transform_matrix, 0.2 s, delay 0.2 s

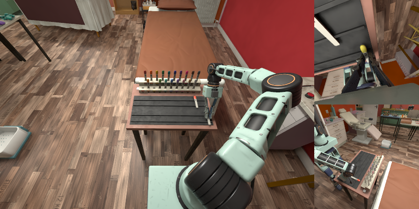R 433 -186 28, -56 1 -83, -4 -100 1, 13. Base. Camera -5 135 713, 60 0 -80, 0 -100 0
matrix: 0.827 -0.036 -0.562 0.433 -0.035 -0.999 0.013 -0.186 -0.562 0.009 -0.827 0.028; gripper: 0.013
base: 0.000 0.000 0.000

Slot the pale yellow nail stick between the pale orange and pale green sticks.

matrix: 0.923 -0.037 -0.383 0.451 -0.036 -0.999 0.011 -0.154 -0.384 0.004 -0.923 0.067; gripper: 0.008
